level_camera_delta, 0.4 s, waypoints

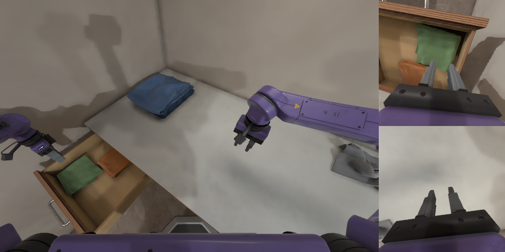R 202 463 277, 0 100 0, -83 0 56, 33. L -610 607 294, 16 98 -12, -80 20 57, 32. Base. Head 0 52. Camera 1425, 0 78 62, 100 0 0

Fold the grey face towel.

R500500499500500500500 L632399483513508515500 B500500500 E500500
